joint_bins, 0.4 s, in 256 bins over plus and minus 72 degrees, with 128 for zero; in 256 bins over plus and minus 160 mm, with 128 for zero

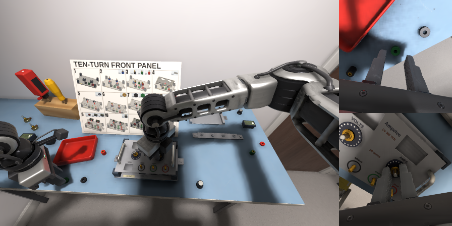R joints 85 9 -101 105 -98 80 -133, 329 36 58, 0 0 -100, 77 -64 0, 15. L joints 91 94 -115 134 -108 73 -5, 260 350 43, 0 0 -100, -74 -68 0, 31. Torso joints 448. Base. Head 0 46. Camera 121 0 473, 70 0 -72, 0 -100 0

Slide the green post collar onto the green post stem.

124 128 132 128 124 133 219 21 128 128 128 128 128 128 128 72 128 128 128 128 128 128
